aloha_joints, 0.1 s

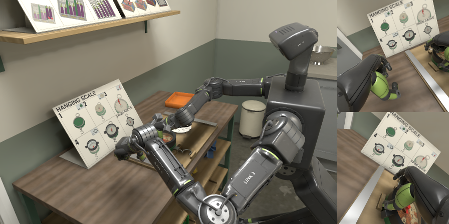R joints 84 -1 -93 84 -150 85 -84, 557 116 903, 30 6 -95, 95 -9 29, 46, tips 17 6 125, 15 90 125, 6 44 74, -10 40 66, -21 39 60. L joints 45 61 -27 103 73 -69 28, 529 296 957, 5 -34 -94, -99 10 -9, 22, tips 16 -21 107, 17 -73 108, 6 -43 74, -10 -40 66, -21 -39 60. Torso joints 357. Base. Camera 90 935 1521, 37 -81 -45, -91 -40 -2
[0.781, 1.057, -0.475, 1.804, 1.278, -1.198, 0.482, 0.23, 0.016, -0.021, 0.107, 0.017, -0.073, 0.108, 0.006, -0.043, 0.074, -0.010, -0.040, 0.066, -0.021, -0.039, 0.060, 1.461, -0.019, -1.627, 1.471, -2.624, 1.477, -1.458, 0.48, 0.017, 0.006, 0.125, 0.015, 0.090, 0.125, 0.006, 0.044, 0.074, -0.010, 0.040, 0.066, -0.021, 0.039, 0.060, 0.357, 0.000, 0.000, 0.000]

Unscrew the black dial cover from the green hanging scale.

[0.785, 1.052, -0.479, 1.812, 1.266, -1.201, 0.498, 0.21, 0.016, -0.022, 0.107, 0.017, -0.072, 0.108, 0.006, -0.043, 0.075, -0.010, -0.040, 0.067, -0.021, -0.039, 0.060, 1.502, 0.057, -1.676, 1.679, -2.589, 1.567, -1.353, 0.53, 0.016, 0.001, 0.124, 0.015, 0.090, 0.125, 0.006, 0.044, 0.073, -0.010, 0.040, 0.066, -0.021, 0.039, 0.059, 0.357, 0.000, 0.000, 0.000]
